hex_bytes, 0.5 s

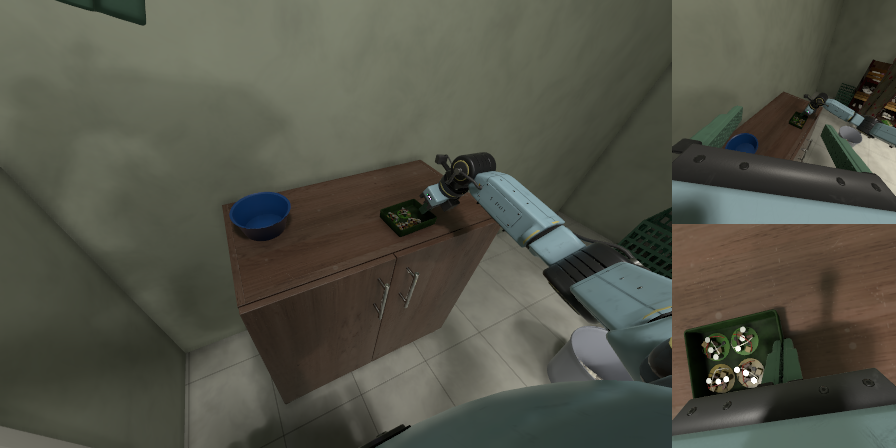R 270 467 595, -20 89 42, 90 0 44, 2. L -186 -10 256, 56 31 76, 77 14 -62, 110. Camera 1296, 0 66 75, 100 0 0

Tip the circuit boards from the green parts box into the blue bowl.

B1353263085D8056FBFFF800800800800800800000
